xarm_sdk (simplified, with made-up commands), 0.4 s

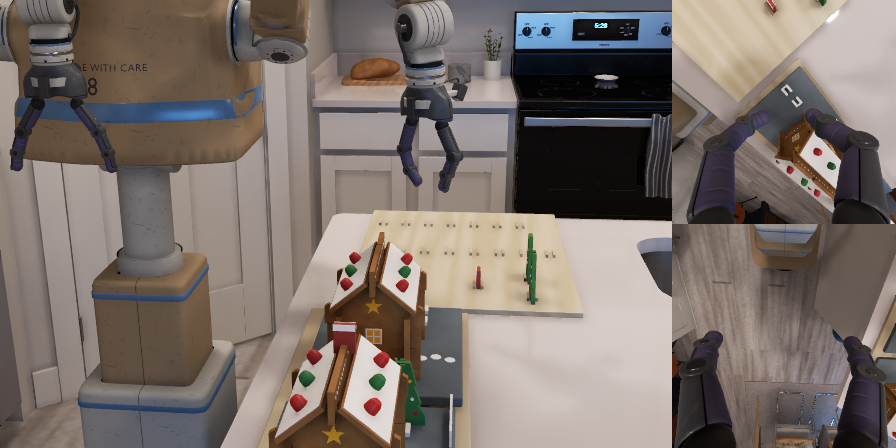R 347 8 290, 0 0 -100, 0 100 0, 126, tips 0 -74 146, 0 74 147. L 228 544 242, -4 4 -100, 62 78 1, 36, tips 0 31 147, 0 -22 147. Base. Camera 1588 587 604, -94 -13 -30, -13 99 -2
right.set_servo_cartesian([347.2, 7.5, 290.4, -179.9, -0.1, -180.0])
right.set_gripper_position(850)
right.move_thumb(0.0, -74.4, 146.1)
right.move_index(0.0, 73.6, 146.7)
left.set_servo_cartesian([228.1, 543.7, 242.4, 179.7, -3.1, 141.3])
left.set_gripper_position(245)
left.move_thumb(0.0, 30.7, 146.5)
left.move_index(0.0, -22.2, 147.0)
base.move(0.0, 0.0, 0.0)

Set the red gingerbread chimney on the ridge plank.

right.set_servo_cartesian([347.0, 7.6, 290.5, -179.9, -0.1, -180.0])
left.set_servo_cartesian([155.8, 587.8, 207.8, 179.8, -1.8, 160.7])
left.set_gripper_position(102)
left.move_thumb(0.0, 19.9, 145.0)
left.move_index(0.0, -12.6, 144.5)
base.move(0.0, 0.1, 0.0)
